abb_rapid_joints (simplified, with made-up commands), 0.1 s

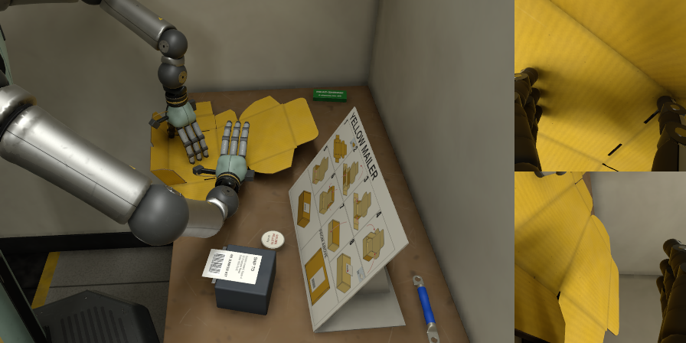R joints 53 39 -110 80 33 16 65, 596 -34 87, 53 84 -14, 6 12 99, 126, tips 0 -76 145, 23 74 146, 0 74 147, -23 74 147. L joints 73 31 -102 91 -68 -15 73, 496 143 18, 1 -3 -100, -25 97 -4, 126, tips 0 75 145, 23 -73 146, 0 -74 146, -23 -75 146. Torso joints 813. Base. Camera 209 -1027 942, 31 69 -66, 91 -42 -2
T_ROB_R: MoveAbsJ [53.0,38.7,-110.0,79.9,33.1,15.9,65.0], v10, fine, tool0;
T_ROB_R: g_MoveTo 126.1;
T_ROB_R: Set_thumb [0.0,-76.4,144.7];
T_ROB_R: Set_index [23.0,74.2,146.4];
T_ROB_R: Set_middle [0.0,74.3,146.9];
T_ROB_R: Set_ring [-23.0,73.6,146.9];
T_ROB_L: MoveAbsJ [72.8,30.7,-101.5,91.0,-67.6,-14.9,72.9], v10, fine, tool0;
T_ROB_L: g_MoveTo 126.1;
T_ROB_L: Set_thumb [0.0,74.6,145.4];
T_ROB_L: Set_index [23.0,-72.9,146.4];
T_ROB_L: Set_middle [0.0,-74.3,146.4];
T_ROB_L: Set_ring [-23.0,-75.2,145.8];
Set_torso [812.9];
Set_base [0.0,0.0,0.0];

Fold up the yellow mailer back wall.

T_ROB_R: MoveAbsJ [55.4,39.7,-112.2,83.7,32.0,13.3,59.0], v200, fine, tool0;
T_ROB_R: Set_thumb [0.0,-74.5,145.6];
T_ROB_R: Set_index [23.0,73.6,146.4];
T_ROB_R: Set_middle [0.0,74.2,146.9];
T_ROB_R: Set_ring [-23.0,73.6,146.7];
T_ROB_L: MoveAbsJ [72.5,28.4,-102.2,88.2,-68.7,-14.4,73.2], v150, fine, tool0;
T_ROB_L: g_MoveTo 116.4;
T_ROB_L: Set_thumb [0.0,68.3,147.7];
T_ROB_L: Set_index [23.0,-72.3,147.5];
T_ROB_L: Set_middle [0.0,-71.7,147.4];
T_ROB_L: Set_ring [-23.0,-71.2,147.8];
Set_base [-0.1,0.0,0.0];
